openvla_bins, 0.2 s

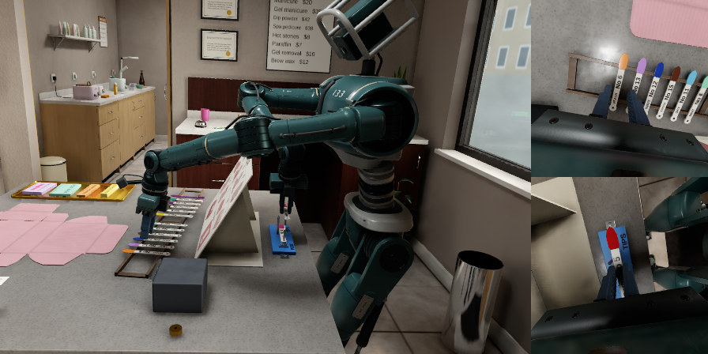R 63 102 1268, -6 84 53, 100 3 6, 12. L -329 152 1115, -24 93 29, 6 -28 96, 28. Base. Camera 547, 5 -96 -28

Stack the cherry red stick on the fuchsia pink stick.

124 133 122 128 130 128 1 128 128 128 128 128 128 66 128 128 128
